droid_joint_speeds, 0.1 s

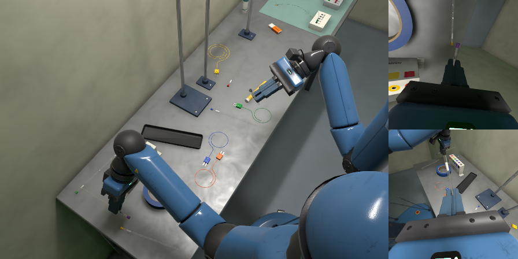R joints 33 -8 132 69 -110 105, 393 -187 216, 40 79 -47, 92 -34 21, 4. L joints -5 17 93 -30 -110 4, 528 283 82, -1 47 -88, -18 87 47, 4. Torso joints 656. Base. Camera 161 377 946, 35 -42 -84, -77 -63 -1

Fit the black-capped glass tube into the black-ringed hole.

[0.00, 0.00, 0.00, 0.00, 0.00, 0.00, 0.94, -0.23, 0.11, -0.25, -0.45, -0.01, -0.42, 0.94, 0.000, 0.000, 0.000, 0.00]
